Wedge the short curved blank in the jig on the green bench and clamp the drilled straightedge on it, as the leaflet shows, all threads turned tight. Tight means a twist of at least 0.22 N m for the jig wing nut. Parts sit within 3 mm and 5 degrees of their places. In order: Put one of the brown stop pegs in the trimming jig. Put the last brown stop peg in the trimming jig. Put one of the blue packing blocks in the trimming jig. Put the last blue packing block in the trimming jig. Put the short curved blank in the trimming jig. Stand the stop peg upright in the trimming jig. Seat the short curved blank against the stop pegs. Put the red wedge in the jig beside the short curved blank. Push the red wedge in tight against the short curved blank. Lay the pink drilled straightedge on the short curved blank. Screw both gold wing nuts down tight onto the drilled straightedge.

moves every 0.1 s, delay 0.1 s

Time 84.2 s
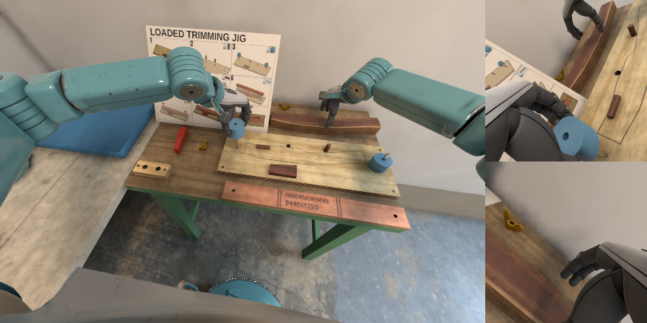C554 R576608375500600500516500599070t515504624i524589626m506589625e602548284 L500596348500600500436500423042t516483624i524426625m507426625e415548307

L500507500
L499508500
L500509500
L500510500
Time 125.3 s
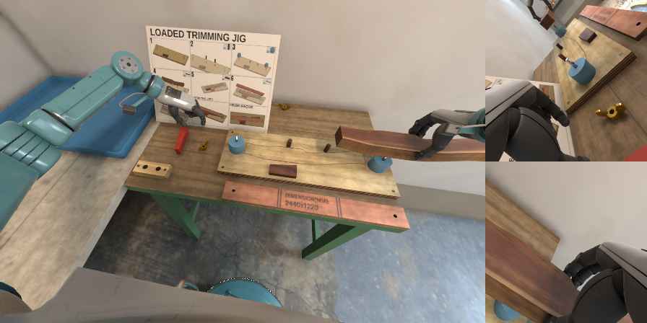C554 R614590326502600502531497595048t515517624i524583625m506576625e638539236 L459608365514599507401513504030t515484624i515422625m506457574e408564299

L474509500492505500500
L486506500496502501500
hold
hold
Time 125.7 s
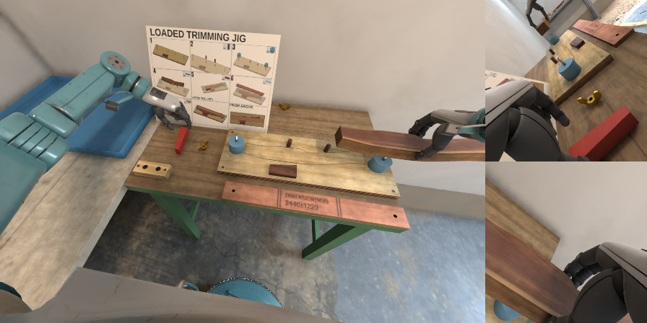C554 R614590326502600502531497595048t515517624i524583625m506576625e638539236 L452611364514599499401514508030t515484624i515422625m506457574e411563301

hold
hold
hold
R494489503 L501508499t500495500i500505500
R485482507 L502516499500499500500
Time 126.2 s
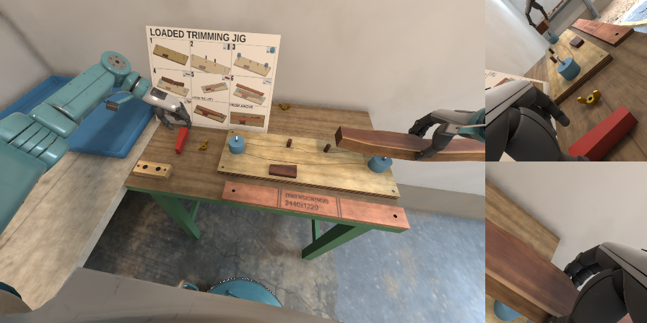C554 R614590326502600502531497595048t515517624i524583625m506576625e638539236 L452611364514599499401514507029t515484624i515422625m506457574e411563301

R469482515 L501519499t500495500
R456489519e488496538 L500516500t499500500i500501500
R449495520e483497544 L500509500t500497500i500503500m500500499
R447499518499500499500e480499544 L500503500t500499500i500501500m500500501
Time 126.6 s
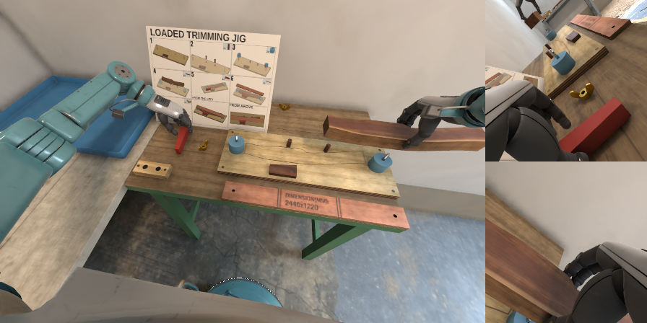C554 R600584333502600502531497595048t515517624i524583625m506576625e633538250 L453618364514599499401514507023t515480624i515427625m506457574e413566301

R446503514e477502543 Lt500498500i500501500m500499500
R445505511500499500500e476503539 Lt500495499i500504499m500500498
R446509507e473504536 Lt500499500i500499500m499500500
R447511504e471506534 Lt500496499i500503500m500500499
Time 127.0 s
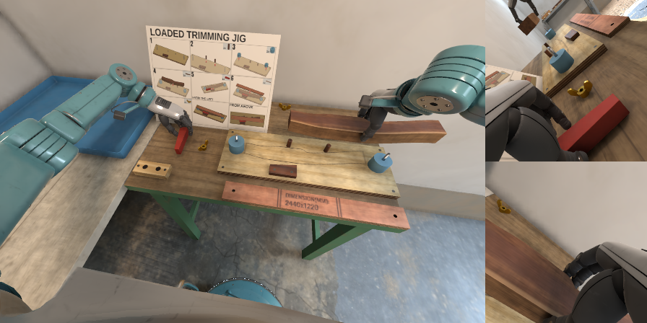C554 R577586338503600501530498595048t515517624i524583625m506576625e623539268 L453618364514599499401514507018t515476624i515430624m506456573e413565301

R448517501e469509532 Lt500502501i500499501m500500502
R452522500e469514528 Lt500498500i500501500m500500501
R466524499e476513519 Lt500502500i500499500
R480522498
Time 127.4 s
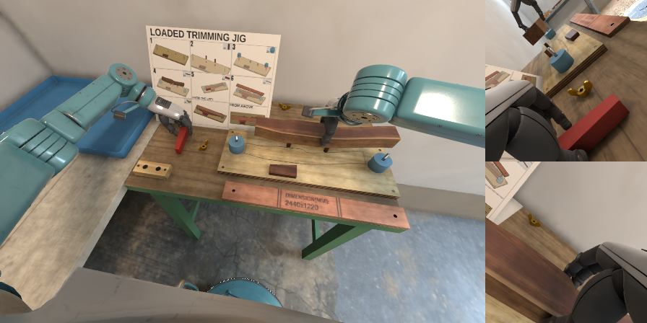C554 R556595339503600501530498595048t515517624i524583625m506576625e611544279 L453618364514599499401514507017t515475624i515429625m506457574e413566301

R492513498 Lt500502500
R498504499
hold
hold
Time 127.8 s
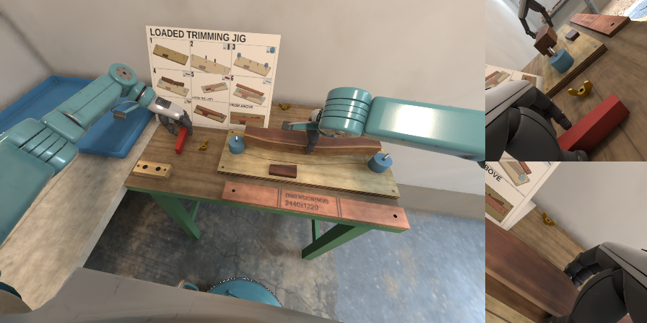C554 R552601338503600501530498595048t515517624i524583625m506576625e609546280 L453618364514599499401514507019t515477624i515429625m506457574e413566301

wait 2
R500499500
R500501499500500499500
R501503499499500499500
R501503499499500499500
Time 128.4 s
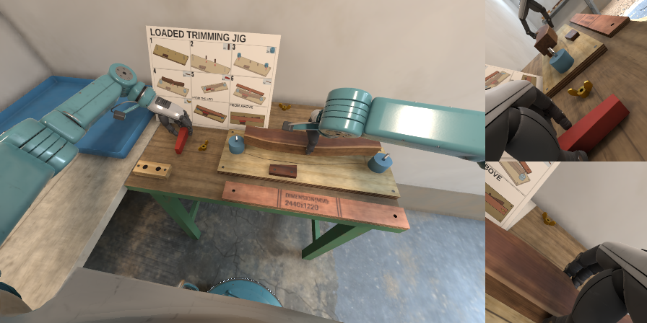C554 R553601338503600501530498595048t515517624i524583625m506576625e609547280 L453618364514599499401514507019t515477624i515429625m506457574e413566301

R500503499
R500503499
R500504500
R500504500
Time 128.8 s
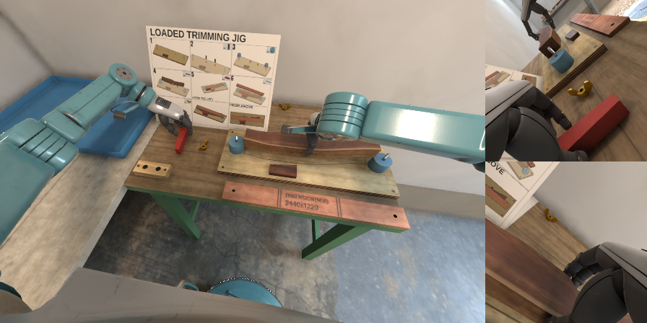C554 R553603338504600500530499595048t515517624i524583625m506576625e609548280 L453618364514599499401514507019t515477624i515429625m506457574e413566301

R499504500
R500503500
R500503500
R500503500
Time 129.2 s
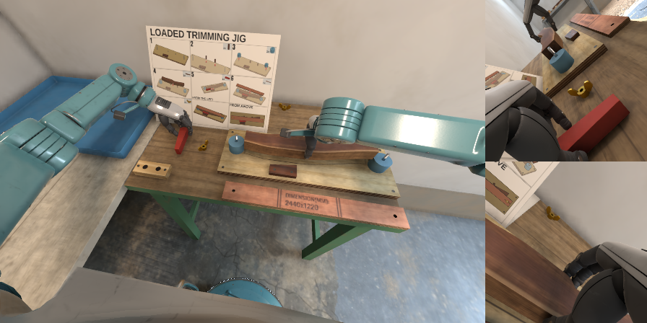C554 R553606338504600500530499595048t515517624i524583625m506576625e609549280 L453618364514599499401514507019t515477624i515429625m506457574e413566301

R500503500
R500503501
R500504501
R500504500
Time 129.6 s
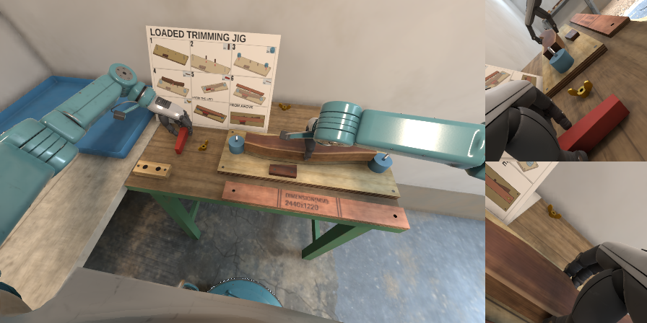C554 R553608338504600500530499595048t515517624i524583625m506576625e608550280 L453618364514599499401514507019t515477624i515429625m506457574e413566301

R500503500
R500503501
R500503501
R500503501
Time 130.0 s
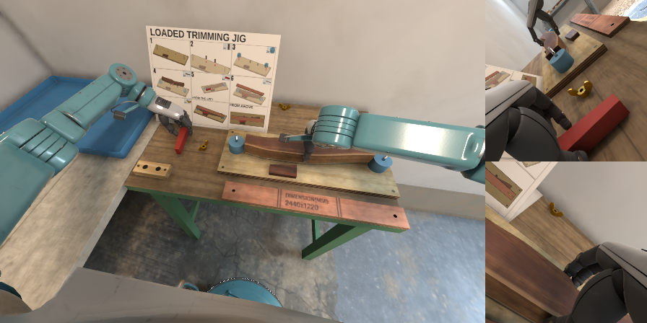C554 R553610338504600500530499595048t515517624i524583625m506576625e608551280 L453618364514599499401514507019t515477624i515429625m506457574e413566301

R500503501
R500504501
R500503500
hold
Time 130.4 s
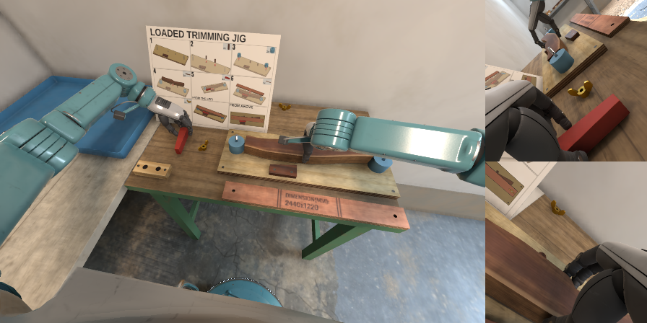C554 R553613339504600500530499595048t515517624i524583625m506576625e608553280 L453618364514599499401514507019t515477624i515429625m506457574e413566301

hold
R500501500t501518497i499489500m500494499 L500492500t500507500i500494500
R500498500t500501500i500500501m500499500 L500484500i500493500
R500487500t500499500i500501500m500501500e501490502 L499481500
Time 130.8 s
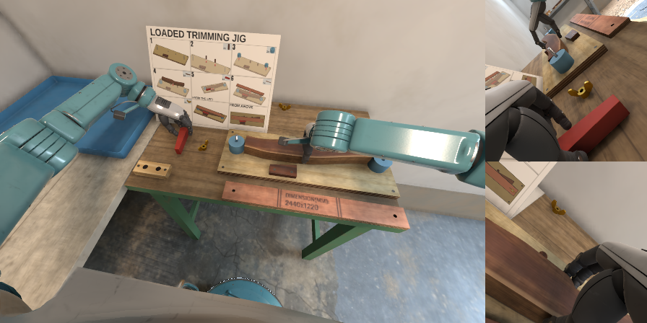C554 R553613339504600501530498595049t515516624i524583626m506576625e608553280 L453616364514599499401514507024t515480624i515425625m506457574e412565301

R501474500t500499500i500501500m500502500e504483501 L499484500
R506460499t500499500i500502500m500502500e508478498 L500490500
R513452497t500496500i500504500m500504500e512475494 L500496500
R524455495t500490500i500509500m500509500e521476486
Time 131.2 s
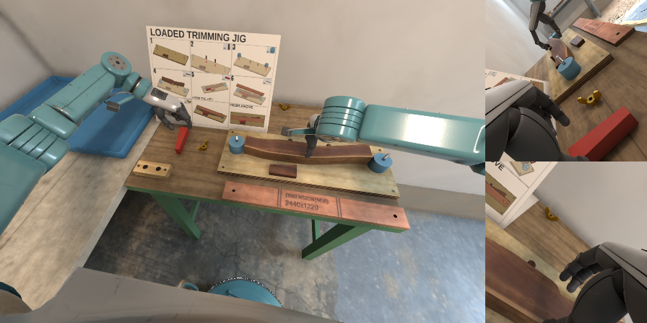C554 R555600339504600501530498595053t515514624i524585626m506579625e611544279 L453610364514599499401514507029t515484624i515422625m506457574e411563301

R534464494m500509500
R534481494i500503499
R528495495t500498500i500498499m501503500
R516502497i500497500
